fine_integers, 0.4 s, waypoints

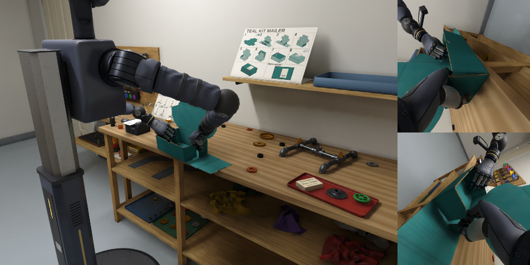R 522 -115 828, 43 6 -90, 0 100 6, 0, tips 15 39 124, 21 50 124, 5 53 125, -13 54 121, -28 56 109. L 527 125 821, 64 -4 -76, 6 100 0, 22, tips 17 -38 124, 21 -77 125, 4 -73 125, -13 -69 121, -27 -72 109. Base. Camera -461 -1004 1381, 70 64 -33, 67 -74 -1
52189,-11549,82844,206,27013,838,0,1517,3917,12356,2097,5027,12414,468,5265,12492,-1284,5450,12061,-2774,5601,10904,52682,12464,82136,772,24396,-258,2178,1746,-3823,12394,2092,-7652,12534,381,-7349,12510,-1277,-6889,12102,-2738,-7234,10949,0,0,0

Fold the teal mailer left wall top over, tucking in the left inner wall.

52197,-11724,82554,304,27031,846,0,2310,7101,10747,1927,3201,11469,489,4442,12080,-1196,4869,11792,-2696,5319,10859,52938,12765,82180,1170,24452,-1433,608,2036,-7126,10621,2025,-5526,12063,380,-6067,12117,-1199,-6153,11916,-2735,-7048,10929,4,0,-5
